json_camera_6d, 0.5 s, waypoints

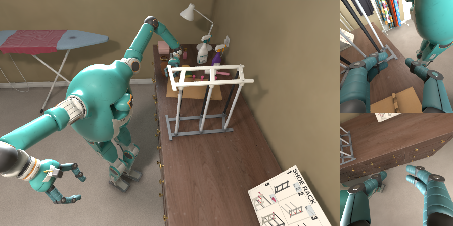R -296 240 662, 54 55 64, -12 80 -59, 42, tips 0 -30 146, 12 29 146, -12 29 146. L 5 -276 1486, -25 91 -34, -90 -8 44, 38, tips 0 28 146, 12 -27 147, -12 -27 147. Base. Camera 1105, 4 -69 -72
{"right": {"position": [-0.296, 0.240, 0.662], "rotation": [0.830, -0.244, -0.501, -0.118, 0.801, -0.586], "gripper": 0.042, "thumb": [0.000, -0.030, 0.146], "index": [0.012, 0.029, 0.146], "middle": [-0.012, 0.029, 0.146]}, "left": {"position": [0.005, -0.276, 1.486], "rotation": [-0.369, -0.411, -0.834, -0.896, -0.081, 0.436], "gripper": 0.038, "thumb": [0.000, 0.028, 0.146], "index": [0.012, -0.027, 0.147], "middle": [-0.012, -0.027, 0.147]}, "base": [0.000, 0.000, 0.000]}

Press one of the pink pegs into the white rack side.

{"right": {"position": [-0.296, 0.241, 0.662], "rotation": [0.831, -0.244, -0.501, -0.118, 0.801, -0.586], "gripper": 0.042, "thumb": [0.000, -0.030, 0.146], "index": [0.012, 0.029, 0.146], "middle": [-0.012, 0.029, 0.146]}, "left": {"position": [0.005, -0.276, 1.486], "rotation": [-0.368, -0.411, -0.834, -0.896, -0.081, 0.436], "gripper": 0.038, "thumb": [0.000, 0.029, 0.146], "index": [0.012, -0.027, 0.147], "middle": [-0.012, -0.027, 0.147]}, "base": [-0.042, 0.056, -0.001]}
